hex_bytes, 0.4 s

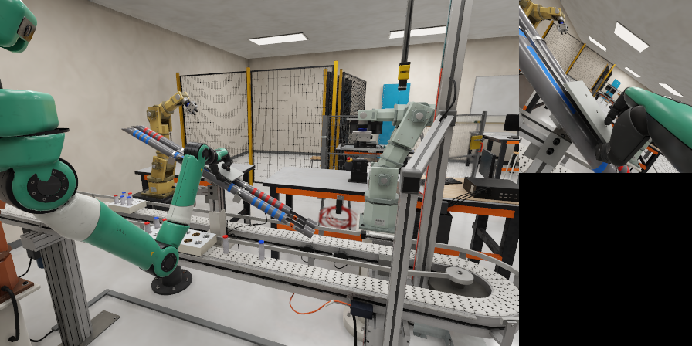R -159 289 1161, 20 85 49, 31 -53 78, 27, tips 22 25 153, 22 90 154, 9 54 93. Camera 1560, 0 24 97, 100 2 0

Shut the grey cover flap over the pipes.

83A6B77D2800800800C98800800800800800800800800800
